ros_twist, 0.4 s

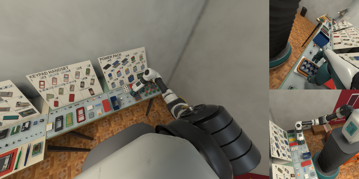R 417 -260 837, 0 2 -100, 8 100 2, 51, tips 15 13 124, 24 80 126, 6 80 126, -10 41 59, -22 41 53. Base. Head -29 54. Camera 58 -40 1506, 50 -28 -82, -48 -88 0

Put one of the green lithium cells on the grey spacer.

twist: {linear: {x: 0.000, y: 0.001, z: 0.047}, angular: {x: 0.00, y: 0.00, z: 0.00}}
gripper: {position: 0.051}
thumb: {thumb_x: 0.000, thumb_y: 0.000, thumb_z: 0.000}
index: {index_x: 0.000, index_y: -0.003, index_z: 0.000}
middle: {middle_x: 0.000, middle_y: 0.000, middle_z: 0.000}
ring: {ring_x: 0.000, ring_y: 0.000, ring_z: 0.011}
little: {little_x: 0.001, little_y: -0.002, little_z: 0.011}
cmd_vel: {linear: {x: 0.000, y: 0.000}, angular: {z: 0.000}}
head: {pan: 0.00, tilt: 0.00}
